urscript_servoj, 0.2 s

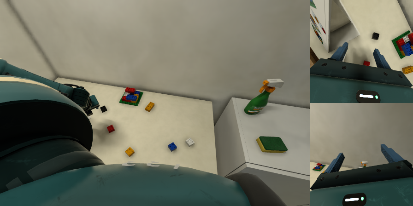R joints 49 63 -4 132 -113 61 11, 456 -237 1380, 89 45 -7, 45 -84 30, 110. L joints 7 101 -58 121 31 -55 -52, 265 545 884, 19 48 -86, 93 -37 0, 77. Torso joints 474. Base. Head 33 48. Camera 95 43 1401, 56 37 -74, 55 -84 0
servoj([0.8491, 1.1002, -0.0654, 2.3084, -1.9669, 1.0581, 0.1973]) # right
rq_move(0) # right
servoj([0.1143, 1.7612, -1.0108, 2.1096, 0.5439, -0.9600, -0.9007]) # left
rq_move(78) # left
set_torso([0.474])
set_base([0.000, 0.000, 0.0000])
set_head([0.5766, 0.8364])

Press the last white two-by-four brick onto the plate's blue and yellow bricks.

servoj([0.8501, 1.1002, -0.0658, 2.3085, -1.9667, 1.0587, 0.1976]) # right
servoj([0.0346, 1.7263, -1.1630, 2.1942, 0.1918, -1.0437, -0.6367]) # left
set_head([0.5783, 0.8361])
